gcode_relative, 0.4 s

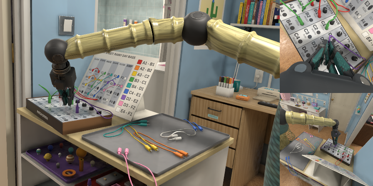R 952 113 917, 35 -40 -85, -75 -66 0, 6. Base. Camera -20 678 1217, 69 -68 -23, -69 -72 8

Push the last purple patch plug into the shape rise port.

G91 G1 X-0.2 Y0.0 Z-10.2 A0.0 B0.0 C0.0 S0.1
